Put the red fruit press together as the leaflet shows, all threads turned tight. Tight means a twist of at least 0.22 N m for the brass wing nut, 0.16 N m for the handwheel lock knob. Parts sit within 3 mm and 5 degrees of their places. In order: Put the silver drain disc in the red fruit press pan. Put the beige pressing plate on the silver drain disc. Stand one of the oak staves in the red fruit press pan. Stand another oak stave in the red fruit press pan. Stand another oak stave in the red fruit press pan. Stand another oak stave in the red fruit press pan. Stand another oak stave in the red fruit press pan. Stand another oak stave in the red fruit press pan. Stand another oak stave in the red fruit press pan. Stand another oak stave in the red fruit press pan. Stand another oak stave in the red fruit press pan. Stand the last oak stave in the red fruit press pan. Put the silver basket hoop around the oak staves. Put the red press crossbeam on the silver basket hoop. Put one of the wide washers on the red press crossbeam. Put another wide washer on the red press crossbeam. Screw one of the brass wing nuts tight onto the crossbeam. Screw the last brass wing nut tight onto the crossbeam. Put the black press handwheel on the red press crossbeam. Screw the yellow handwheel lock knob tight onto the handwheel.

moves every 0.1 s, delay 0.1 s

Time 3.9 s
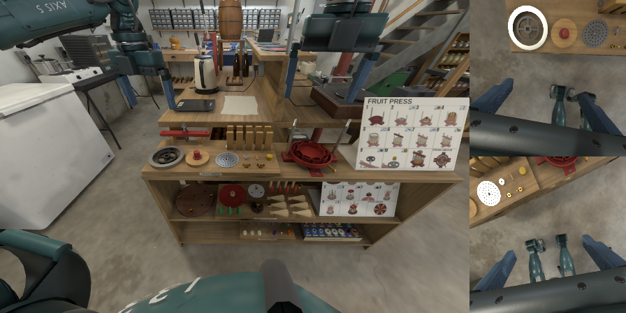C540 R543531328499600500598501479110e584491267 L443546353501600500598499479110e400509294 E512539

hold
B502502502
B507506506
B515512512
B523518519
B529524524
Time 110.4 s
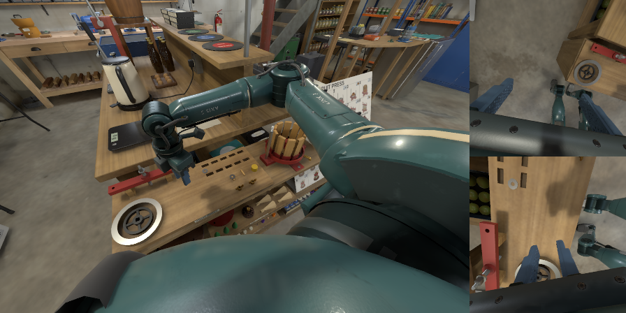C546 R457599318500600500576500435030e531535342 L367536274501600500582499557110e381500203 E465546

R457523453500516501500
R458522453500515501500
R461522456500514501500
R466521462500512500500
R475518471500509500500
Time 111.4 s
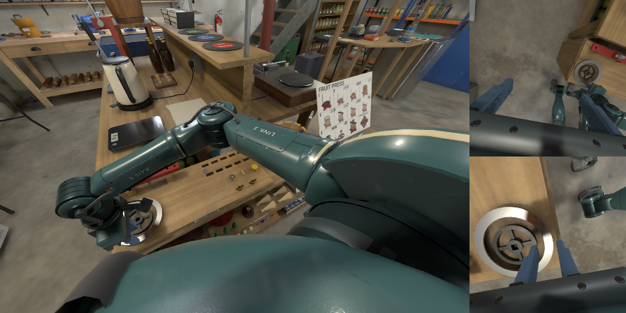C546 R428617286500600500547500412030e492548322 L367536274501600500582499557110e381500203 E465546

R501509500
R501518500
R500521500
R500518500
R500510500
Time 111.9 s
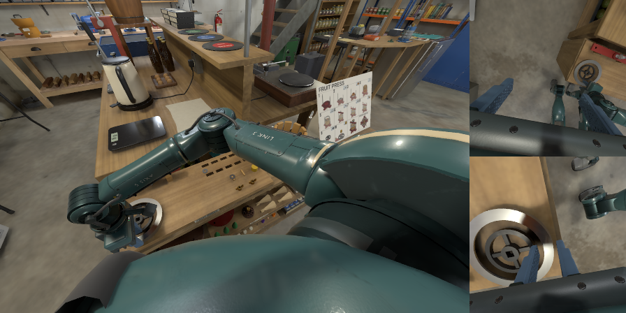C546 R428625286500600499547500412030e492552322 L367536274501600500582499557110e381500203 E465546

R500503500500500500470
hold
hold
hold
hold
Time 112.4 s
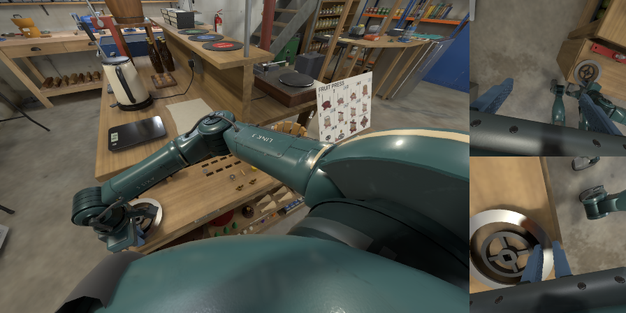C546 R428626286500600499547500412017e492553321 L367536274501600500582499557110e381500203 E465546

hold
R505489503
R512478507
R523473514
R533472521
R543472527
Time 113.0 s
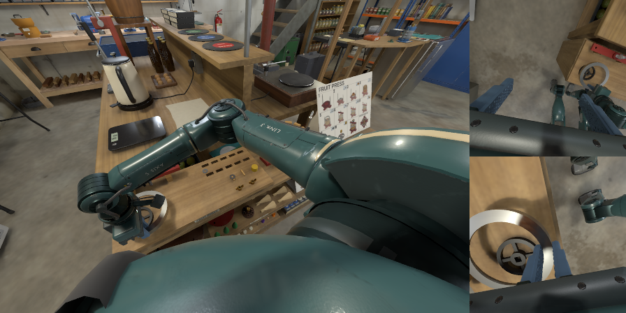C546 R436617290500600499547500412017e498549327 L367536274501600500582499557110e381500203 E465546

R550472531
R554473533
R555473533500499500500
R554473533
R554473533
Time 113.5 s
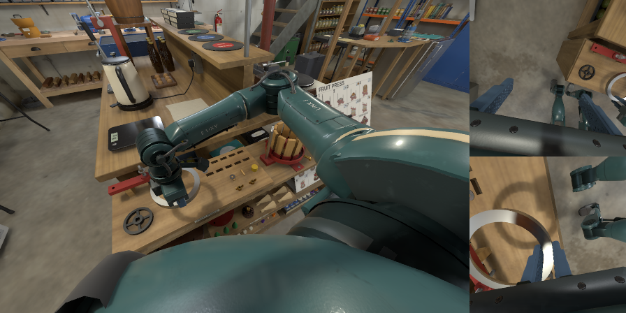C546 R463603307499600499548500412017e527539341 L367536274501600500582499557110e381500203 E465546

R554473534501500499500
R555474534
R554474533e567486488
R554475533
R555475534
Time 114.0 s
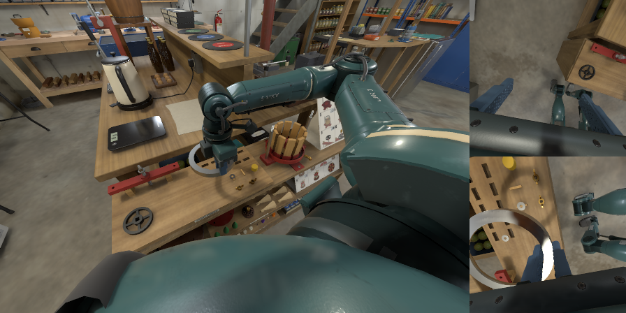C546 R493588325499600500548500412017e564531341 L367536274501600500582499557110e381500203 E465546

R555476534
R554478534
R554480534
R555482534501499500500
R555485534
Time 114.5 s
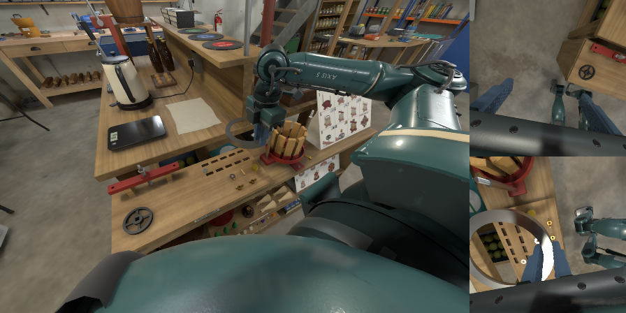C546 R522576343499600500548500412017e593531326 L367536274501600500582499557110e381500203 E465546

R555489534
R555493534
R554498534
R553504533
R547512529
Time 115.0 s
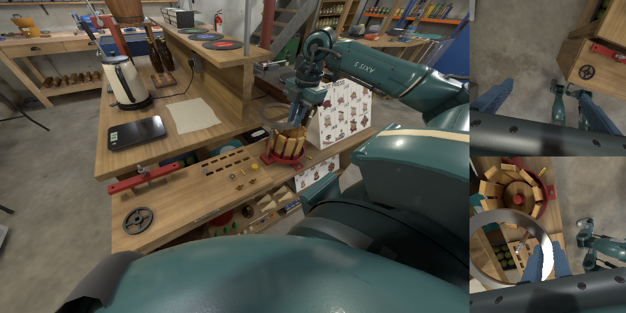C546 R552573361498600500549501413017e606535312 L367536274501600500582499557110e381500203 E465546

R539519524
R528527517
R517532511
R507531505
R502525502
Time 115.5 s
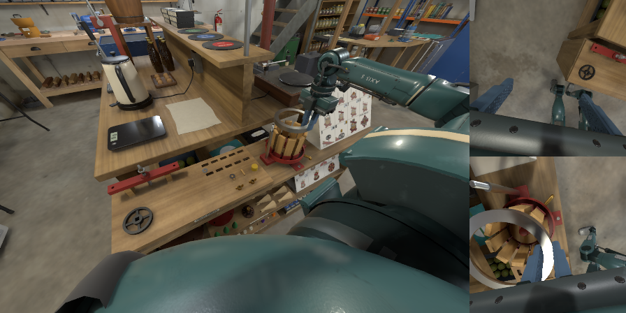C546 R568586370498600500549501413017e609536307 L367536274501600500582499557110e381499203 E465546

R500513500
hold
hold
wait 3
R500500500
R500502500
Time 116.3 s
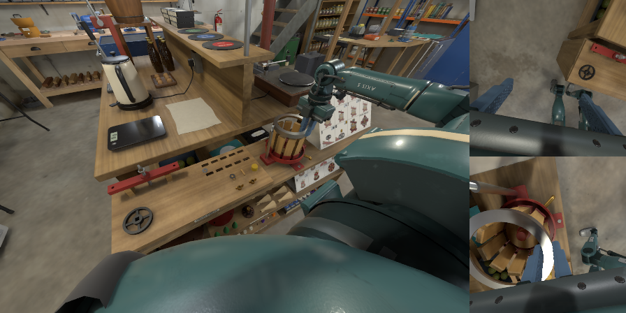C546 R568591370499600501549501413017e610536307 L367536274501600500582499557110e381499203 E465546

R500503500500500501500
R500503501
R500504500
R499505500
R500504500
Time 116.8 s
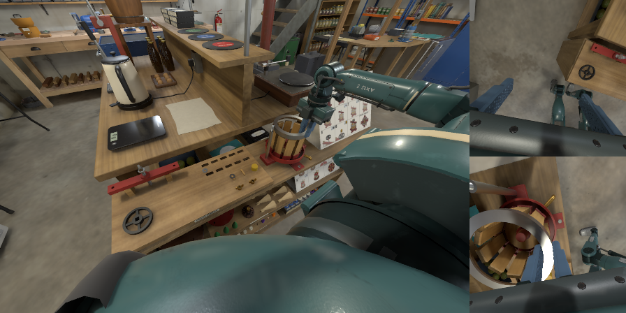C546 R568593371498600500549501413017e610536307 L367536274501600500582499557110e381499203 E465546

R500504500
R500505500
R500505500
R500504500
R500504500
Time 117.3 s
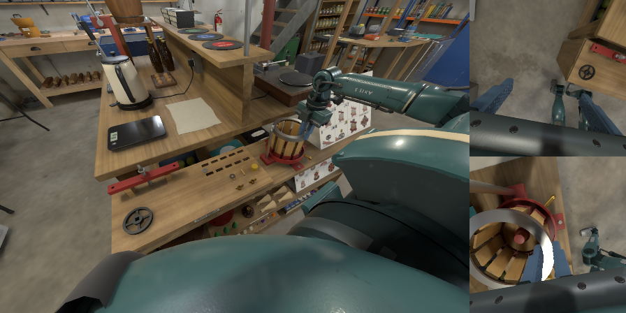C546 R568596371498600500548501413017e609536307 L367536274501600500582499557110e381500203 E465546

R500503500
R500503500
hold
hold
R500499500
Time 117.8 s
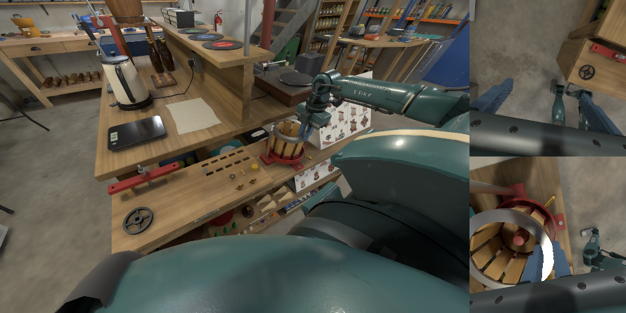C546 R568598371498600500548501413017e609536307 L367536274501600500582499557110e381500203 E465546

hold
hold
hold
R500500500500500500513
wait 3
R498498499
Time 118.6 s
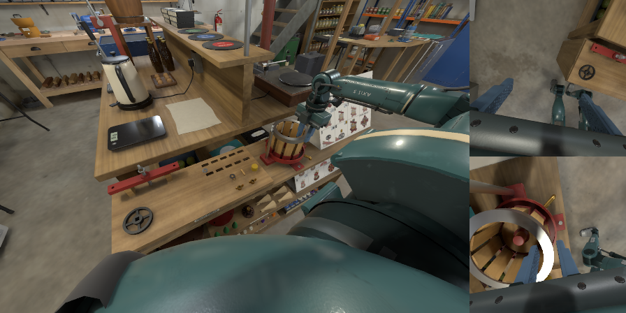C546 R568598371498600500549501413030e609536307 L367536274501600500582499557110e381499203 E465546

R493491497
R484485495
R472485491
R461487487
R452489483
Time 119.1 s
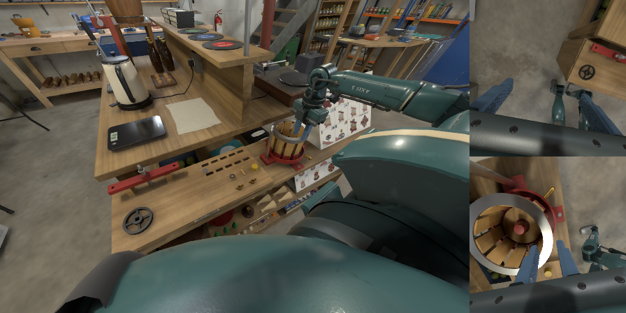C546 R561592368498600500549501413030e608535309 L367536274501600500582499557110e381499203 E465546

R446492482500500500496
R444495481
R443497482
R443499483500501500500
R442500484e464497530 Le500500500
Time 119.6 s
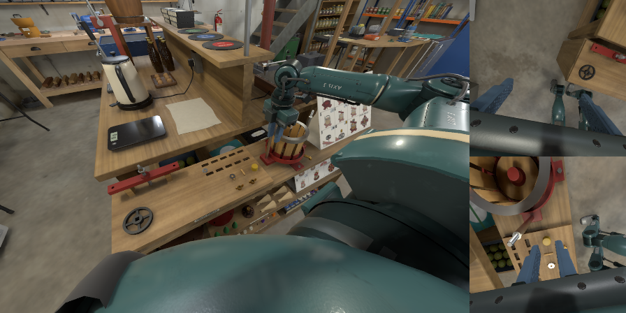C546 R532588359498600500549501413026e598535321 L367536274501600500582499557110e381499203 E465546

R442500484e460496529
R443500485e456497527
R443502485e453498524
R442503486
R442503487
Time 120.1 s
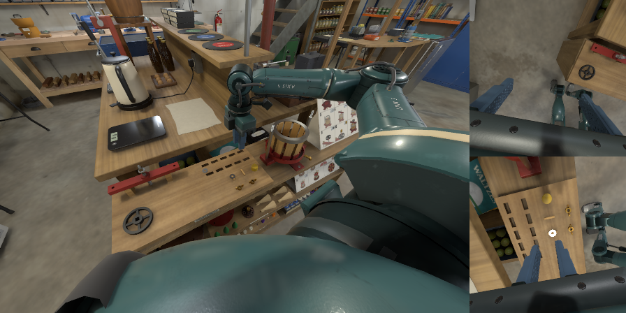C546 R500589350499600500548501412026e575534337 L367536274500600500582499557110e381500203 E465546

R442503487
R442503488
R441504489
R441504489
R442504490
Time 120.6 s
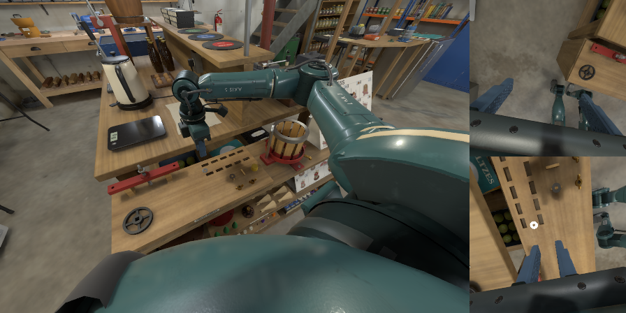C546 R468590343499600500548500412026e544535343 L367536274501600500582499557110e381499203 E465546

R442503491
R441503491500501500500
R441503492
R444503493
R452503495
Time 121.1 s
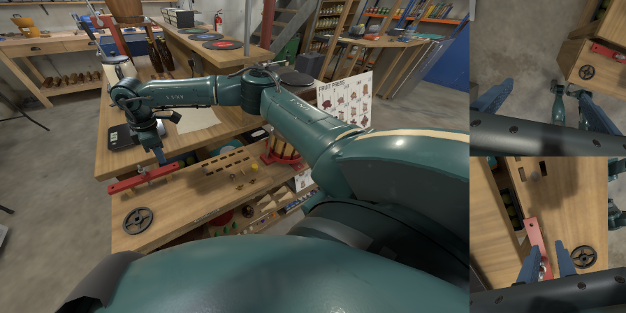C546 R436592338500600499547499412026e511537336 L367536274500600500582499557110e381499203 E465546

R462503497
R474503499
R486502500
R495501501
hold
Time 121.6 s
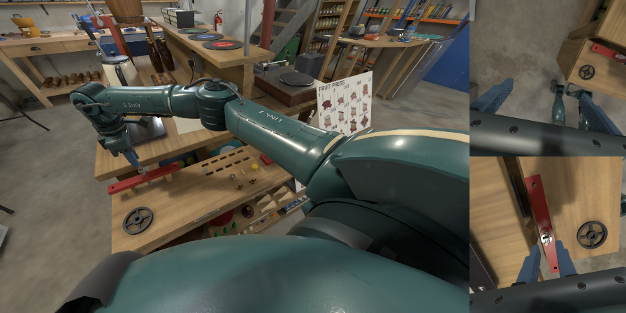C546 R418594336500600499547499412026e492538324 L367536274501600500582499557110e381499203 E465546

hold
R500510501 Le498496498
R500520501
R500524500
R500522500
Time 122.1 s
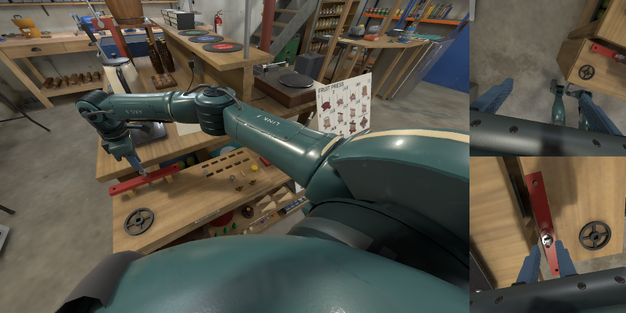C546 R417602338499600499548500412026e491543325 L367539275501600501581499558110e382502204 E465546

R499512501
R500503500500500500474
hold
hold
hold
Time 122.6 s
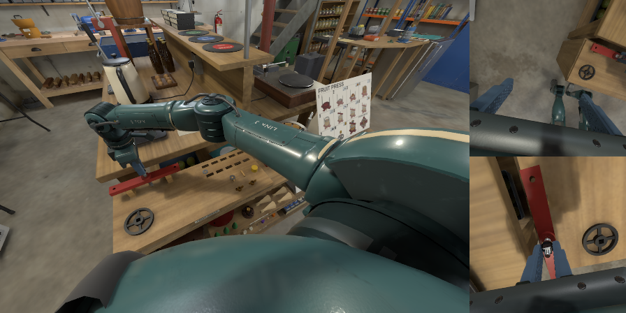C546 R417608338499600499548500412013e491546325 L367540275501600500581499558110e382503204 E465546

hold
hold
R506489503
R513477506
R524465512
R536460515
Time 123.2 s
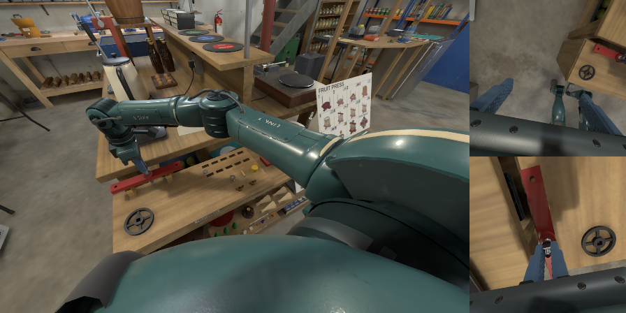C546 R420604339500600499548499412012e495544328 L367540275501600500581499558110e382502204 E465546

R548463521
R555468524
R558472525
R559474525
R559477525
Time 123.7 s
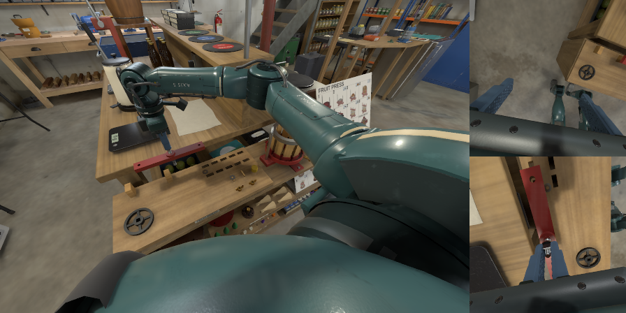C546 R446588350499600499548500412012e521536343 L367540275501600500581499558110e382502204 E465546

R559479524
R560481524
R560481524
R560483523
R559485523
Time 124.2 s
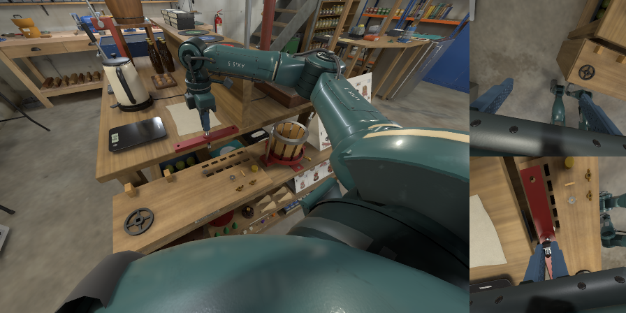C546 R478578364499600499548500412012e551533346 L367540275501600500581499558110e382502204 E465546

R559486523
R559486522
R560488520
R560489520
R561491519500500500500
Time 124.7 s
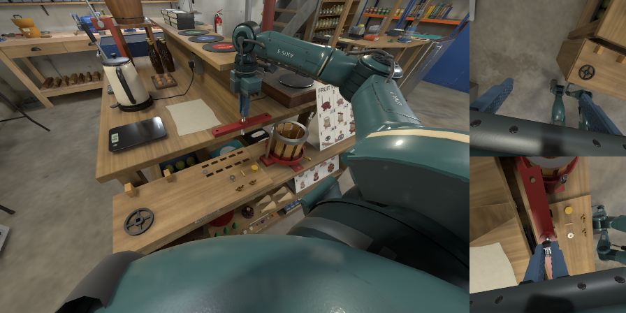C546 R511573376499600500548500412012e575533340 L367540275501600500581499558110e382502204 E465546

R561492518
R561493516501500500500
R559494514
R553496510
R544499506
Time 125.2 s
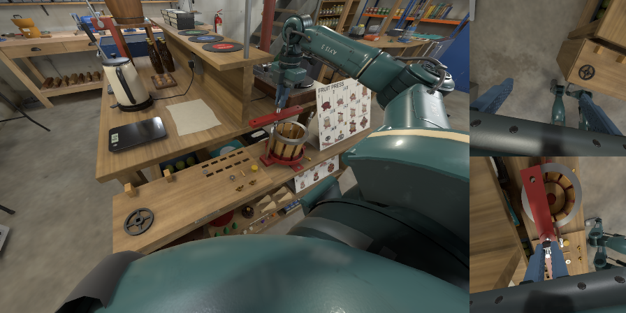C546 R544570386498600501549501413012e592534330 L367540275501600500581499558110e382502204 E465546

R530500503
R518500501
R507499500
hold
hold
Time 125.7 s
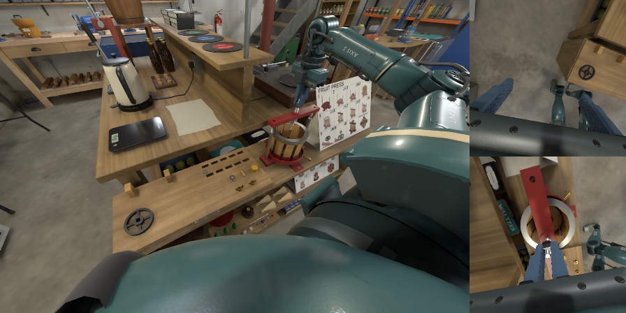C546 R559571388498600501549501413012e597535325 L367540275501600500581499558110e382502204 E465546

hold
hold
hold
R499496499
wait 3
R500497499
R500499499
R500500499
R500501499
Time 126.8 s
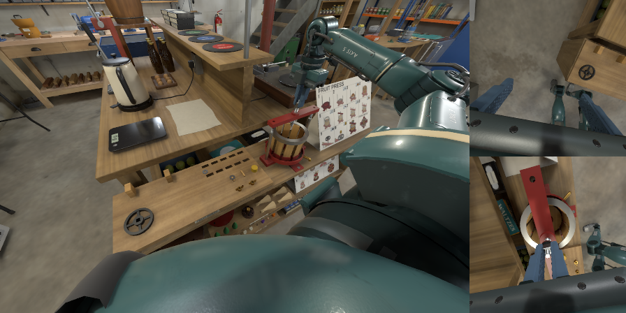C546 R559572388498600501549501413012e597535325 L367540275501600500581499558110e382502204 E465546

R500502500
R500502500
R500502499
R500502499
R500502499
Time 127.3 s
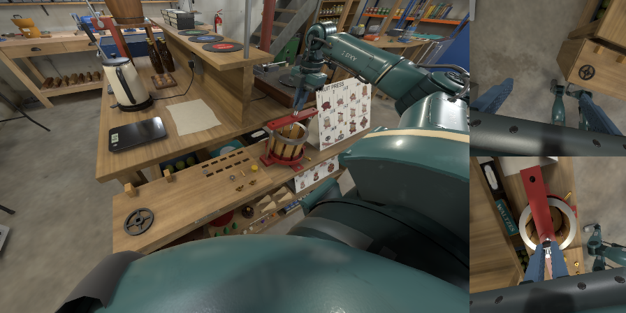C546 R559575388498600501549501413012e598536325 L367540275501600500581499558110e382502204 E465546

R499501500
R499501500
R500502499
R500502499
R500502500
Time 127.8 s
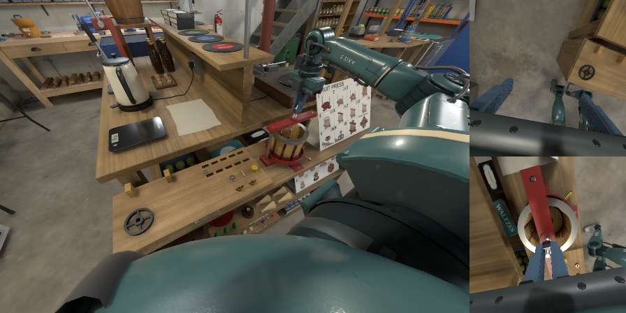C546 R559578388498600501549501413012e598536325 L367540275501600500581499558110e382502204 E465546

R499502500
R500502499
R500502499
R500502499
R500500499
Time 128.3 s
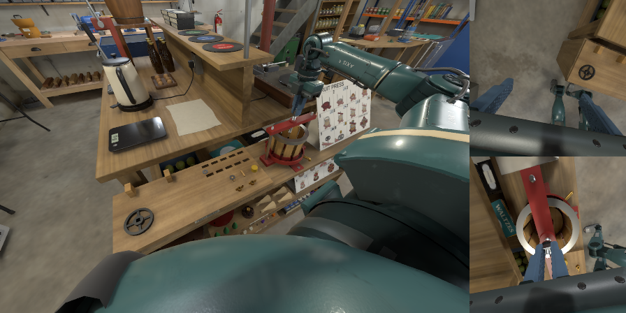C546 R559580388498600501549501413012e598536324 L367540275501600500581499558110e382502204 E465546

hold
R500500500499500500500
hold
R500497500500500500500
hold
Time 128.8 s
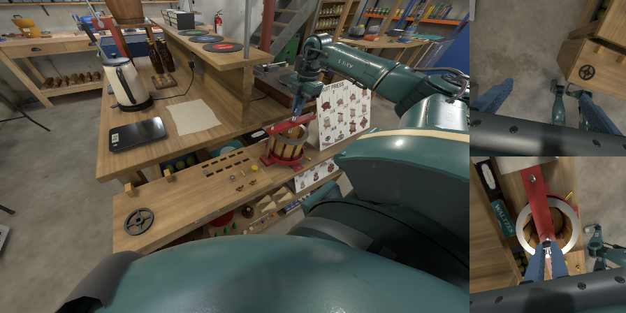C546 R559581389499600500549501413012e598537325 L367540275501600500581499558110e382503204 E465546

hold
hold
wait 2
R500500499500500500514
hold
hold
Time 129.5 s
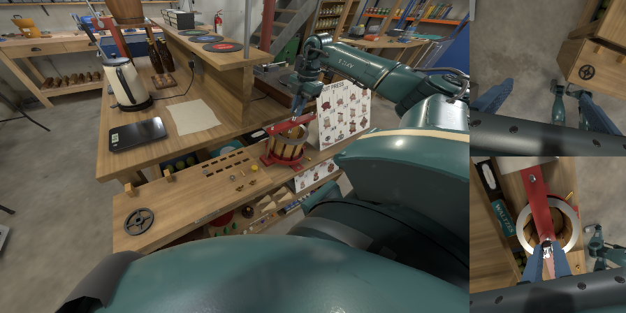C546 R559580388498600501549501413022e598537325 L367540275501600500581499558110e382502204 E465546

hold
R500500500
R496497498
R490493495
R480494490
R470497486500500500510
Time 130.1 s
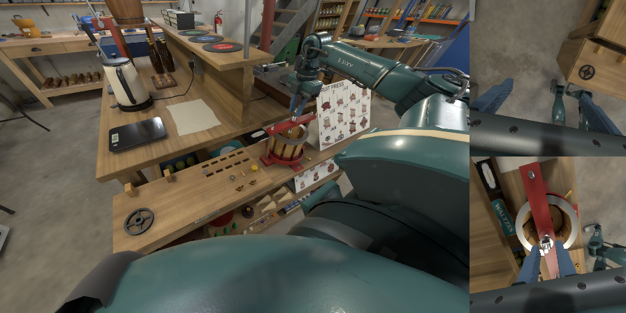C546 R557579387498600501549501413026e598536325 L367540275501600500581499558110e382502204 E465546

R460502481
R453507478
R449514477
R448519477
R448523477
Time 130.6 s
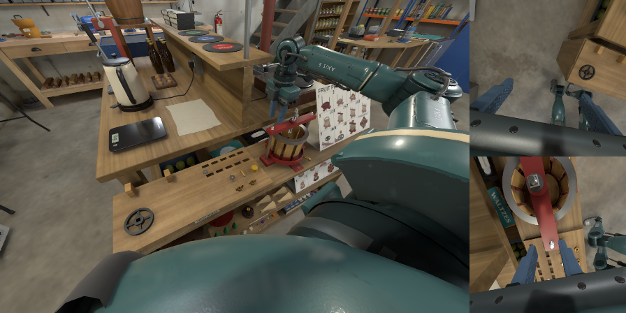C546 R535581377499600501549501413036e593537329 L367540275501600500581499558110e382502204 E465546

R448527478e474504518
R447531479
R447532480
R447535481
R446535482
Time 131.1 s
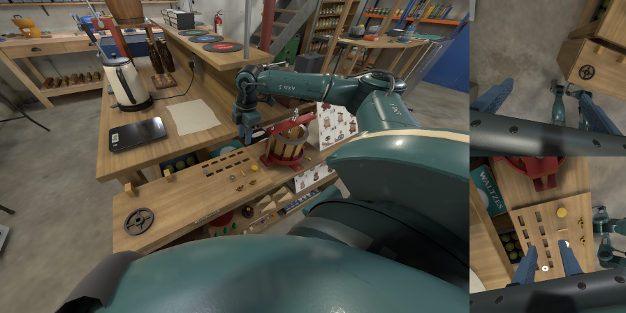C546 R506597365499600500548500413036e577541339 L367540275501600500581499558110e382502204 E465546

R446534484
R446533487
R451531492
R458528495e457511502
R470523499e470510499
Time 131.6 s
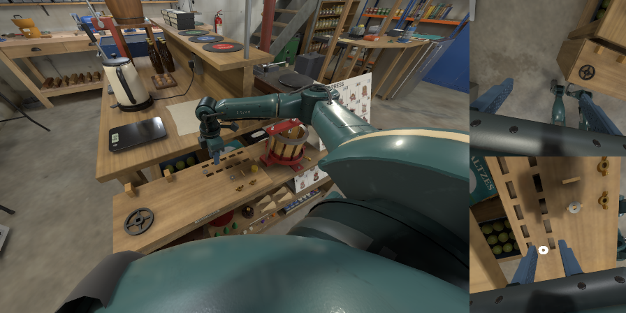C546 R477615357499600500548500412036e551551345 L367540275501600500581499558110e382502204 E465546

R481518501e480509498
R491511501
hold
hold
hold
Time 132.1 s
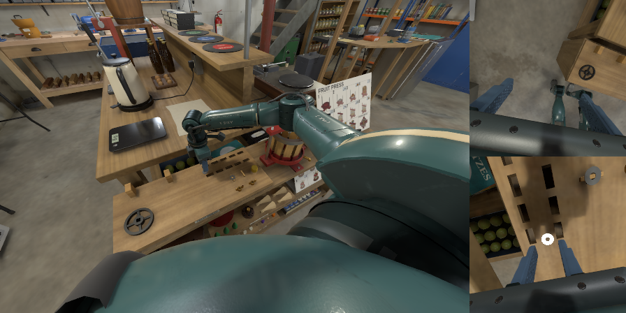C546 R467624357499600500548500412036e541554344 L367540275501600500581499558110e382503204 E465546

hold
R500500501
R501500501
R501500501
hold
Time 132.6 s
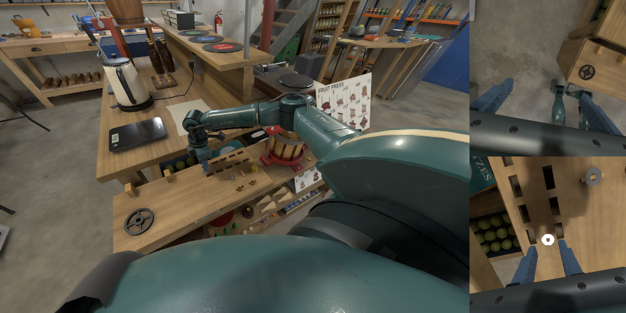C546 R468624357499600500548500412036e541554345 L367540275501600500581499558110e382503204 E465546

hold
R500509500
R500518499
R500521499
R500519500
